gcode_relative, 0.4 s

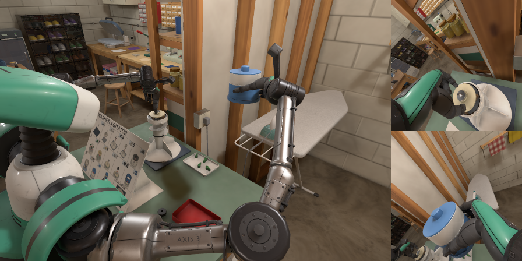R 625 -153 483, 7 93 -37, 100 -9 -2, 91, tips 15 -11 123, 20 96 126, 3 95 126, -13 93 122, -28 94 107. L 588 327 265, 0 1 -100, -66 -75 -1, 30, tips 15 -16 124, 15 -78 125, 7 -44 75, -10 -40 66, -22 -39 59. Base. Camera -12 -541 738, 61 61 -50, 71 -71 0

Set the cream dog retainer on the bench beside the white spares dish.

T1 G91 G1 X0.0 Y0.0 Z0.0 A0.0 B0.0 C0.0 S76.2
T2 G91 G1 X0.3 Y0.7 Z-13.6 A0.0 B0.0 C0.0 S30.3
